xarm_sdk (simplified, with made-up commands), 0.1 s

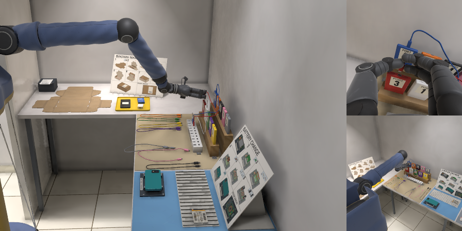R 434 -1240 209, 14 -97 -20, -96 -18 22, 0, tips 0 -12 159, 15 3 158, -15 11 161. Base. Camera -1655 -1013 1012, 91 -1 -42, 0 -100 3
arm.set_servo_cartesian([434.4, -1239.6, 209.0, 131.5, -72.7, -32.1])
arm.set_gripper_position(0)
arm.move_thumb(0.0, -11.8, 159.0)
arm.move_index(15.2, 3.2, 157.5)
arm.move_middle(-15.2, 10.6, 161.2)
base.move(0.0, 0.0, 0.0)

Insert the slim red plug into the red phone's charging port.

arm.set_servo_cartesian([433.7, -1240.0, 206.6, 130.4, -68.0, -35.5])
arm.move_thumb(0.0, -4.9, 154.4)
arm.move_index(15.2, 3.1, 157.0)
arm.move_middle(-15.2, 1.6, 157.0)
